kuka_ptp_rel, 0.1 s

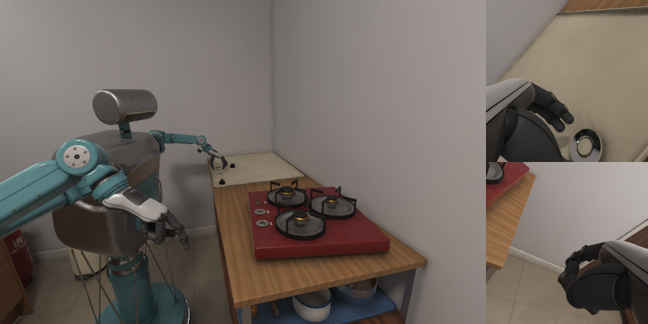R joints 124 102 -81 130 -97 85 -144, 403 -440 233, 0 0 -100, 99 -17 0, 0, tips 32 78 95, 29 110 121, 5 40 64. L joints 107 117 -105 93 103 -44 -26, 335 651 46, 0 0 -100, -100 -9 0, 53, tips 15 -13 124, 21 -81 125, 4 -81 125. Torso joints 195. Base. Camera 626 -828 529, -7 95 -29, 100 6 -5

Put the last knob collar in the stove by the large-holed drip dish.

L: PTP_REL {A1 0.53, A2 -0.35, A3 -1.57, A4 -0.83, A5 1.05, A6 0.72, A7 -1.68}
L: GRIP(53.3)
